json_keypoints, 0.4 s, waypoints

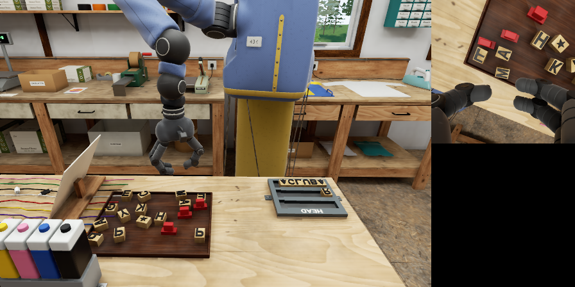R 711 -199 119, -1 0 -100, 59 -81 -1, 32, tips 0 -28 159, 15 27 160, -15 27 160. Base. Camera 1360 93 554, -87 -23 -44, -25 97 0
{"arm": {"points": [712.2, -199.0, 239.0, 695.6, -177.6, 119.2, 726.4, -219.9, 118.8], "thumb": [0.0, -28.1, 158.8], "index": [15.2, 26.8, 160.3], "middle": [-15.2, 26.7, 160.5]}, "base": [0.0, 0.0, 0.000]}

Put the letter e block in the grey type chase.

{"arm": {"points": [741.4, -306.6, 217.6, 730.8, -282.6, 97.6, 751.4, -330.9, 97.6], "thumb": [0.0, -27.8, 159.1], "index": [15.2, 26.9, 160.2], "middle": [-15.2, 26.8, 160.4]}, "base": [0.0, 0.1, 0.000]}
